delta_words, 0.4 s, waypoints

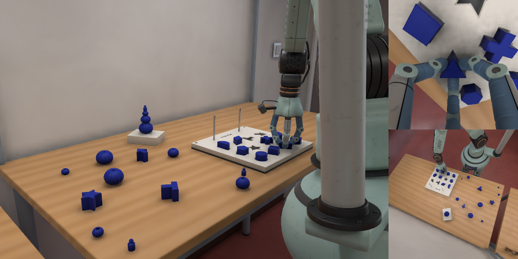R 288 328 956, 0 100 0, 24 0 97, 19, tips 0 -17 146, 15 8 146, -16 9 146. Base. Camera 365, 0 29 96, 100 0 0

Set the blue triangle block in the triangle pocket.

R up 2 tipaway 0 open 27t500483500i516510500m485509500 B499500500
